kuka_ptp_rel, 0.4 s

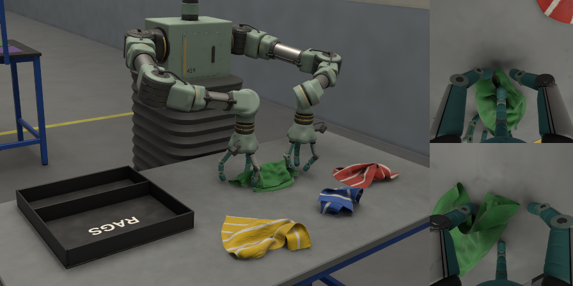R joints 82 25 -99 103 -129 95 49, 463 -81 17, 0 0 -100, -100 -4 0, 99, tips 0 -57 147, 50 29 147, -50 29 147. L joints 82 27 -95 92 -128 98 61, 518 114 32, -1 0 -100, 91 42 -1, 34, tips 0 24 146, 22 -13 146, -22 -12 146. Torso joints 394. Base. Camera 1580 -1029 655, -75 56 -34, 59 81 4

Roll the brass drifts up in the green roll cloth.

L: PTP_REL {A1 -0.74, A2 -0.15, A3 -0.18, A4 -0.50, A5 -0.31, A6 -0.71, A7 0.09}
L: GRIP(30.4)
L: SET_thumb({thumb_x 0.0, thumb_y 3.4, thumb_z 1.1})
L: SET_index({index_x 3.4, index_y -2.3, index_z 2.3})
L: SET_middle({middle_x -3.9, middle_y -1.9, middle_z 2.3})
